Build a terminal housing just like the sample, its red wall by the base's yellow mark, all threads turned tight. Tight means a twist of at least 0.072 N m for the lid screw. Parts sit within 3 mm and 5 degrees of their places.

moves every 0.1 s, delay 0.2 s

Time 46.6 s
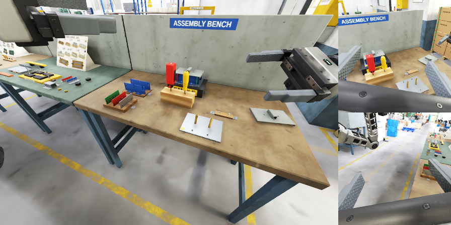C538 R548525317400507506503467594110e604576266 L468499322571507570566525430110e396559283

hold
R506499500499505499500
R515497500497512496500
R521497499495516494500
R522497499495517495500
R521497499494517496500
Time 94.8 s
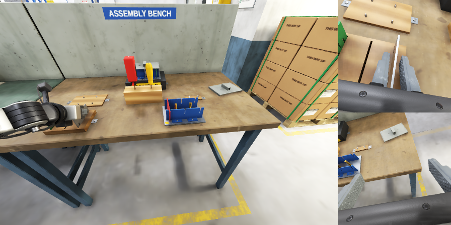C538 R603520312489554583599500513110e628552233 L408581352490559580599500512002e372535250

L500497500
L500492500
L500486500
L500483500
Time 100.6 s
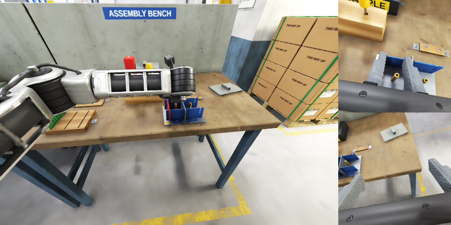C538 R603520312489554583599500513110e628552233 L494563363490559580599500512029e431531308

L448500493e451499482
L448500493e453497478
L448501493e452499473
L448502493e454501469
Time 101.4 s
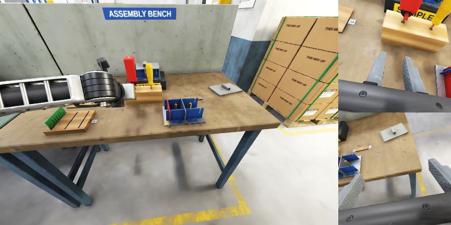C538 R603521312489554583599500513110e628553233 L451564356491559580599500512029e389532284

L447504493e471501453
L448504493501500500500e476501453
L448504493
L448504493
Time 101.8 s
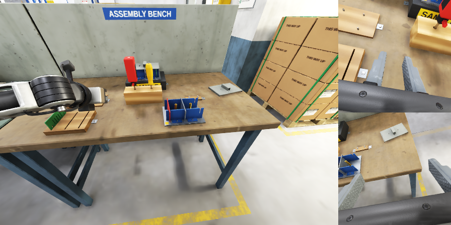C538 R603521312489554583599500513110e628553233 L424566352491558581599500512029e376533263

L448504493
L448505492
L448505492
L450506493
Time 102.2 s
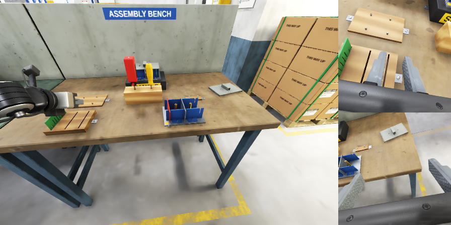C538 R603521312489554583599500513110e628553233 L401568349491558581599500512029e371533244

L457505494
L466504495
L481502498500499500500
L494501500
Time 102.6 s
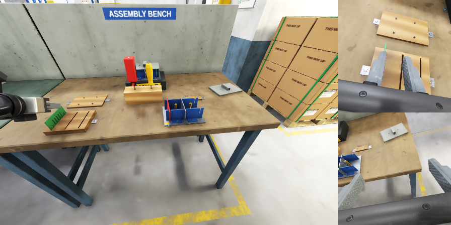C538 R603521312489554583599500513110e628553233 L384570346490558581599500512029e371532233

L500500500
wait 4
L501501500
hold
hold
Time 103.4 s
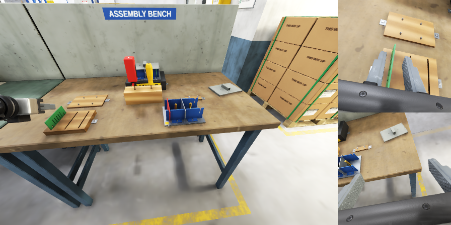C538 R603521312489554583599500513110e628553233 L384570346490558581599500512029e371532232

hold
L499513504
L499525507
L500527507
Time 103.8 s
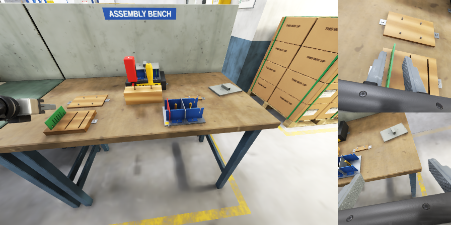C538 R603521312489554583599500513110e628553233 L383572347490558581599500512029e371532233

L499521505
L500512503
hold
hold
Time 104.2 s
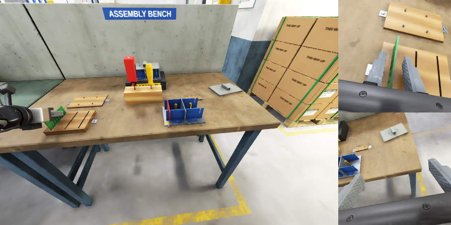C538 R603521312489554583599500513110e628553233 L383581350490558581599500512029e371533237

hold
L500500499500501500471
hold
hold
hold
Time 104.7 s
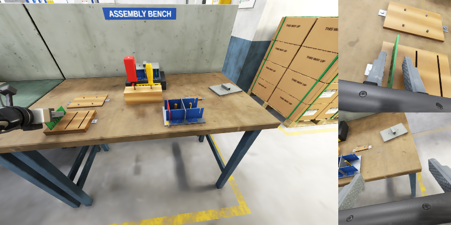C538 R603521312489554583599500513110e628553233 L383581349491558581599500512029e371533237

hold
hold
hold
hold
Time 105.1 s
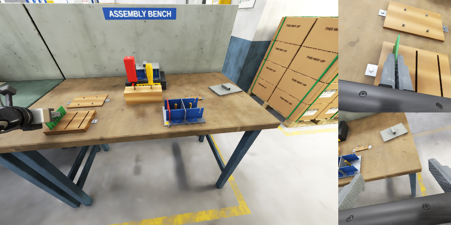C538 R603521312489554583599500513110e628553233 L383581349491558581599500512003e371533237

L500497500
L500492500
L500486501
L500483501
L508478501
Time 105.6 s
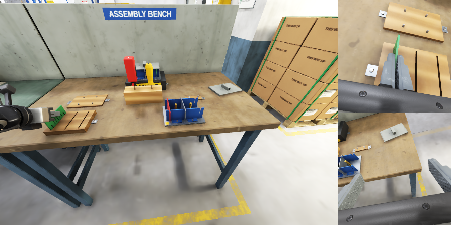C538 R603521312489554583599500513110e628553233 L383579349491558581599500512003e371532236

L523472502
L538475504
L547484506
L552491507
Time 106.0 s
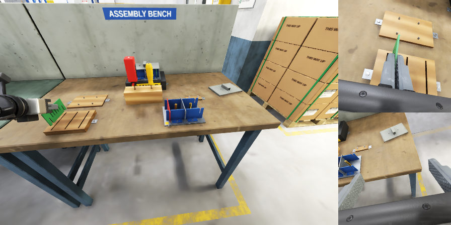C538 R603521312489554583599500513110e628553233 L390569350491558581599500512003e371532239

L554492507e507500538
Re500501500 L555493507e510498542
L555494507e514498545
L554494507e518498546
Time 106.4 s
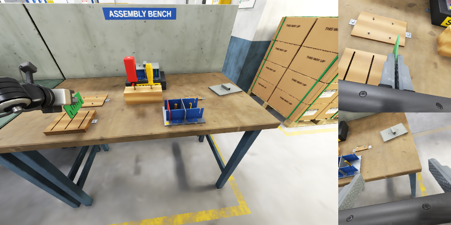C538 R603521312489554583599500513110e628554233 L413565353491558581599500512003e374533255

L554494506e523497547
L555494506e526497546
L555495507e532497546
L554495507e537496544
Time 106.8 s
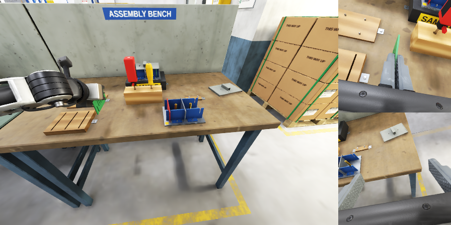C538 R603521312489554583599500513110e628553233 L438562356490558581599500512003e383531276

L554496506
L554496506
L554497506
L555497506
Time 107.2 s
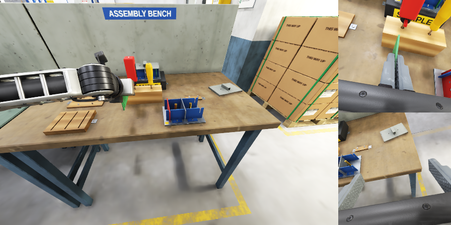C538 R603521312489554583599500513110e628553233 L462560359490558581599500512003e401530294

L555497506e550495524
L555498506e553495520
L554500507e554499516
L554502507e553500511
